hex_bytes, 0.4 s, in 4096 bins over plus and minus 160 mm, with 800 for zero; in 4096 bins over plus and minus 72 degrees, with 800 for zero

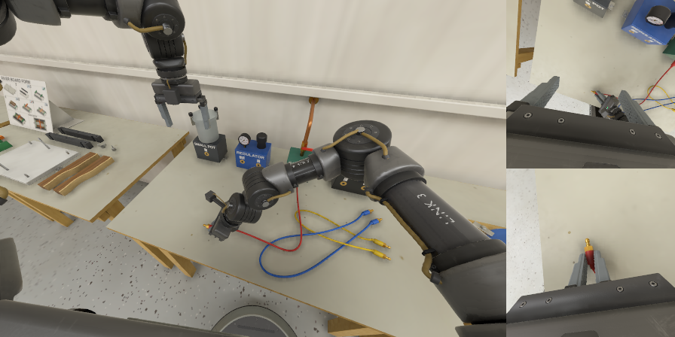R -137 553 279, -55 82 16, 29 0 96, 14. L -201 261 470, 0 100 0, 99 0 -11, 110. Base. Camera 1431, 0 70 72, 100 0 0

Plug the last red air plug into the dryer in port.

74D9355367728018CBFFF800800800800800800000800800800
